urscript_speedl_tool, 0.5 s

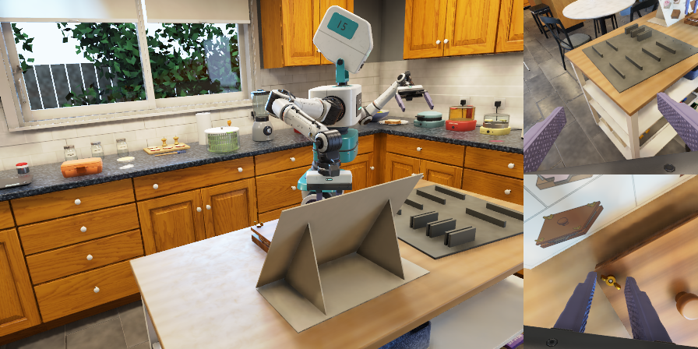R 179 459 1004, 0 100 0, -99 0 15, 40. L 783 221 1843, -4 50 -86, -100 3 6, 128. Base. Camera 535, -2 28 96, 100 6 0

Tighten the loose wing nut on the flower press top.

speedl(in_tool([0.000, 0.000, 0.000, 0.00, 0.00, -0.29]), a=5) # right
rq_move(254) # right
speedl(in_tool([0.000, 0.000, 0.000, 0.00, 0.00, 0.00]), a=5) # left
rq_move(0) # left
set_base([0.000, 0.000, 0.000])
